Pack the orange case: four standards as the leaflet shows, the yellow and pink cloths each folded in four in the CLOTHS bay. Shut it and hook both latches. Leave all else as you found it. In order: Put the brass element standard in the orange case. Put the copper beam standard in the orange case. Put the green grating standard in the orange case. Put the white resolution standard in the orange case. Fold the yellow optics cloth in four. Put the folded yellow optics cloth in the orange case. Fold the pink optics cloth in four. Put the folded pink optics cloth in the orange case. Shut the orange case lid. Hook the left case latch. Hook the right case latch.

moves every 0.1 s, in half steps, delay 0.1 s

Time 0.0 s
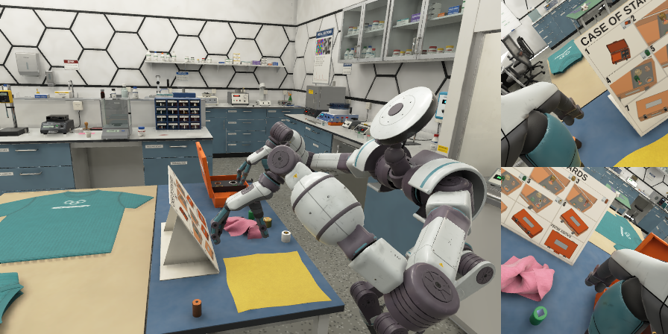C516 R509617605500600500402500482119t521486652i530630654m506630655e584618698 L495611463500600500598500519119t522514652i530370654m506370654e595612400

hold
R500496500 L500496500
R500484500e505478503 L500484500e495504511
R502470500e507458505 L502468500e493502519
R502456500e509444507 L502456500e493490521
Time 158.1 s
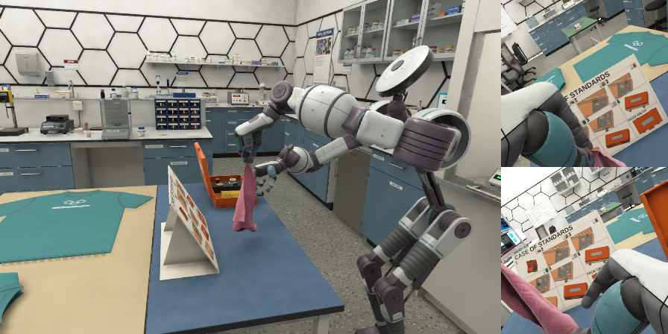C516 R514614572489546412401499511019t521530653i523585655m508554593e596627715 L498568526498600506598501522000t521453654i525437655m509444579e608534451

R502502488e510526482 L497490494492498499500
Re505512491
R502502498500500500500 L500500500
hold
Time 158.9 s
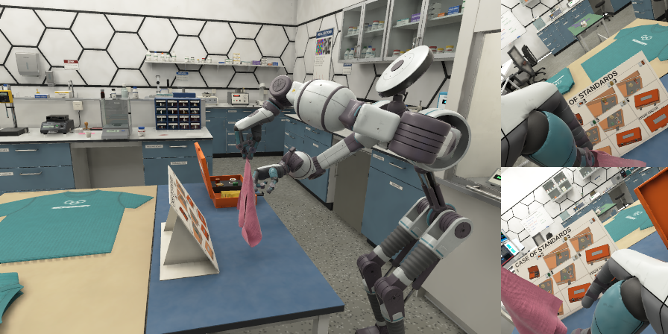C516 R515614570487542410401500515020t521530653i523586655m509554593e597630712 L497566525498600501597502523000t521453654i525437655m509444579e607533452

hold
hold
hold
hold
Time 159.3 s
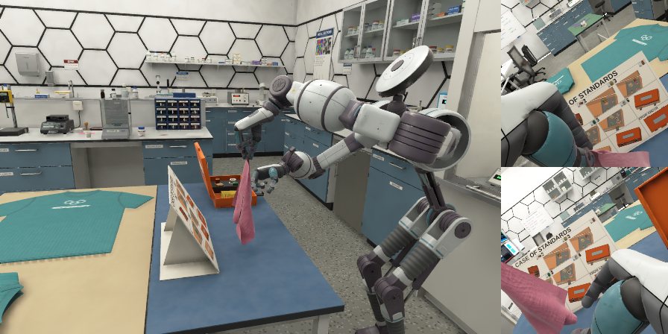C516 R515614570487542410401500514020t521530653i523586655m509554593e597630712 L497566525498600501597502523000t521453654i525437655m509444579e607533452

hold
hold
hold
hold
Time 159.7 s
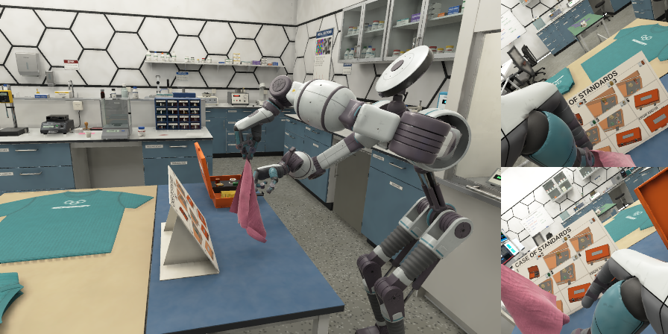C516 R515614570487542410401500514020t521530653i523586655m509554593e597630712 L497566525498600501597501523000t521453654i525437655m509444579e607533452

hold
hold
hold
hold
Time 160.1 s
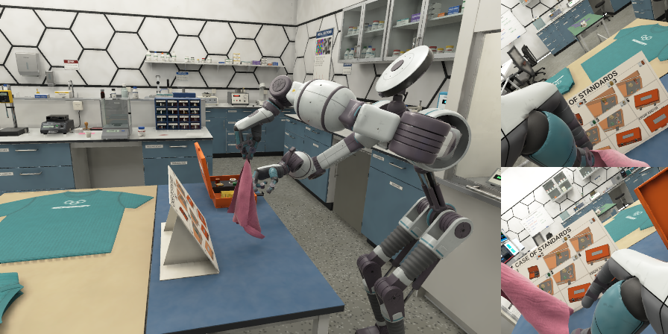C516 R515614570487542410401500514020t521530653i523586655m509554593e597630712 L497566525498600501597501523000t521453654i525437655m509444579e607533452

hold
hold
hold
hold
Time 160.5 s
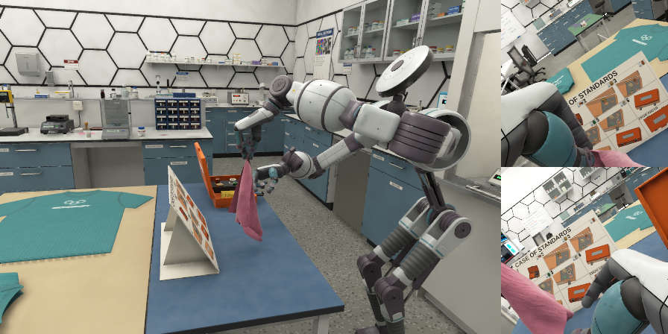C516 R515614570487542410401500514020t521530653i523586655m509554593e597630712 L497566525498600501597501523000t521453654i525437655m509444579e607533452

hold
hold
hold
hold
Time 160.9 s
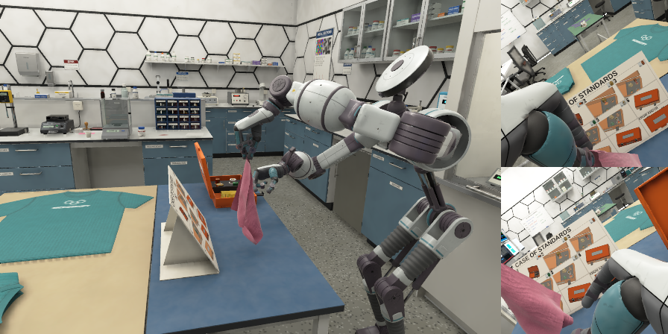C516 R515614570487542410401500514020t521530653i523586655m509554593e597630712 L497566525498600501597501523000t521453654i525437655m509444579e607533452

hold
hold
hold
hold
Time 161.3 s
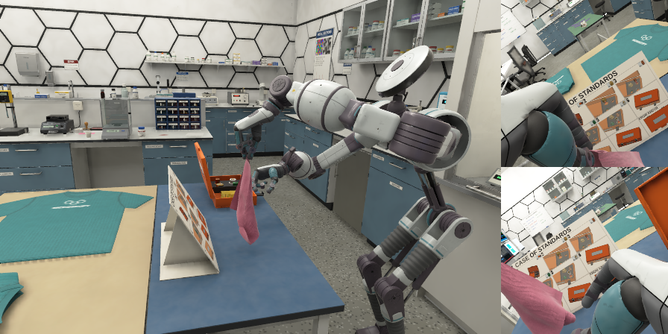C516 R515614570487542410401500514020t521530653i523586655m509554593e597630712 L497566525498600501597502523000t521453654i525437655m509444579e607533452

hold
hold
hold
hold
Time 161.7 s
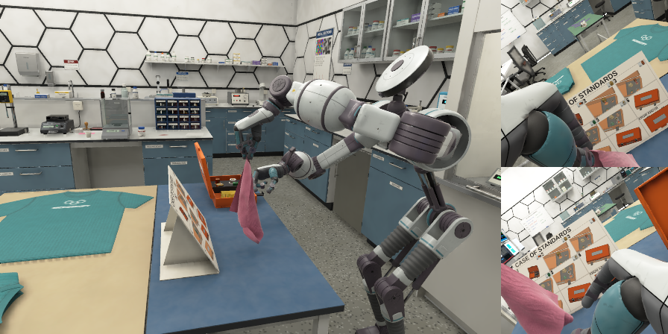C516 R515614570487542410401500514020t521530653i523586655m509554593e597630712 L497566525498600501597501523000t521453654i525437655m509444579e607533452

hold
hold
hold
hold
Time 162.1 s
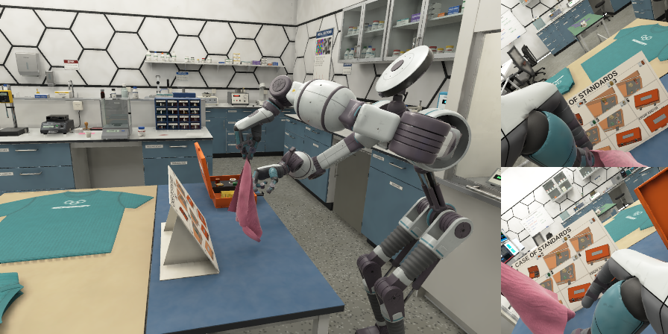C516 R515614570487542410401500514020t521530653i523586655m509554593e597630712 L497566525498600501597501523000t521453654i525437655m509444579e607533452

hold
hold
hold
hold
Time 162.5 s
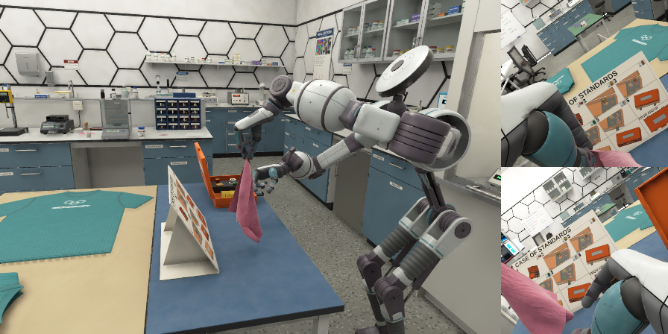C516 R515614570487542410401500514020t521530653i523586655m509554593e597630712 L497566525498600501597501523000t521453654i525437655m509444579e607533452

hold
hold
hold
hold
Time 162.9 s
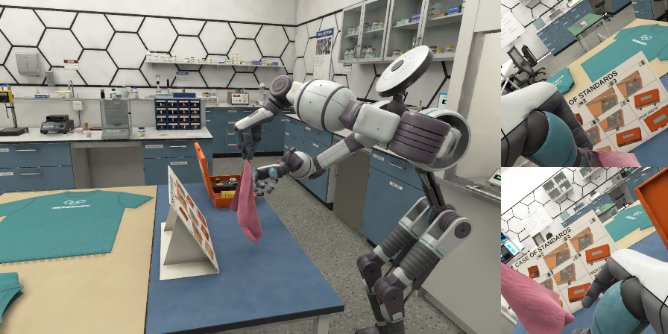C516 R515614570487542410401500514020t521530653i523586655m509554593e597630712 L497566525498600501597501523000t521453654i525437655m509444579e607533452

hold
hold
hold
R500500500498500500500 L500500500500506500500
